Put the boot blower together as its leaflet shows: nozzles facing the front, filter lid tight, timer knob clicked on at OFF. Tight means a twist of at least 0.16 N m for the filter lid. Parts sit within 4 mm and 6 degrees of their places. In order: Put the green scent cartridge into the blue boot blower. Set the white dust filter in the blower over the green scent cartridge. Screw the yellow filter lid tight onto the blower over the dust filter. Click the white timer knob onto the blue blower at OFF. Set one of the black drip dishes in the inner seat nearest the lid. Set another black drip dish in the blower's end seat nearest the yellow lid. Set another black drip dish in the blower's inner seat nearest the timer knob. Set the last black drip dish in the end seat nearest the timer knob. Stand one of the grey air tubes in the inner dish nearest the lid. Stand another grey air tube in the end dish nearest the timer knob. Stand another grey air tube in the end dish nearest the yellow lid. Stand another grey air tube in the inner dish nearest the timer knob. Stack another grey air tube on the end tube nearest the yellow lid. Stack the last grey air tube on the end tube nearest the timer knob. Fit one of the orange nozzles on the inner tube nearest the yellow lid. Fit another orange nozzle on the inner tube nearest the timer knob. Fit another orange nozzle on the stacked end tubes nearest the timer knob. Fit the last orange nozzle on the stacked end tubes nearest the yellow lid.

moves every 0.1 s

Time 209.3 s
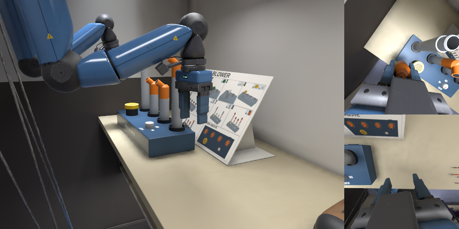C514 R516544413503600501558499419060e438510393 L445523534523595521574497433038e372510484

L519457488506523493500
L523463492507520492500
L527473498506515494500
L530482504504511498500
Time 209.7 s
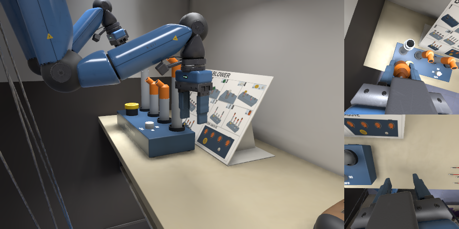C514 R516544413503600501558499419060e438510393 L455507531538590521550499413038e379508488

L532491508501508501500
L530498510499504503500
L525502510498501503500
L519504508498500503500
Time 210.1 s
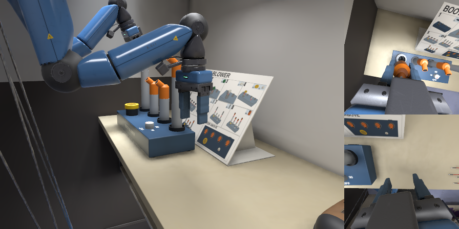C514 R516544413503600501558499419060e438510393 L469505535536591518543500410038e392503494

L511503505499500502500
L505501502499500501500
hold
hold
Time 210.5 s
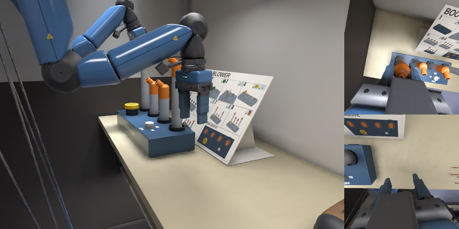C514 R516544413503600501558499419060e438510393 L472506537534593516543500410038e395501496

hold
hold
L499502500501500501500
L499504500501501502500
L499506499
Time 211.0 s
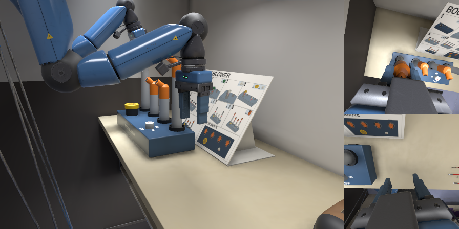C514 R516544413503600501558499419060e438510393 L472507537533593516542501409038e396501496

L499508499501500501500
L498510499
L498511499
L499512499
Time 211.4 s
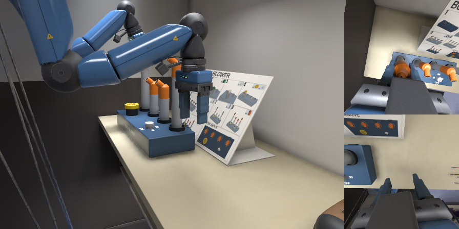C514 R516544413503600501558499419060e438510393 L472511537532593517543502410038e394502495

L499512499
L499510499
L499509499
L499507499
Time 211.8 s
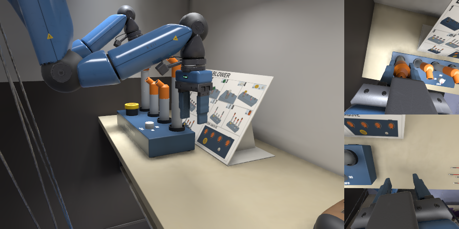C514 R516544413503600501558499419060e438510393 L472516537532593517543502410038e392503494

L499504499
L498502499
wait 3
L499502500500500500520
hold
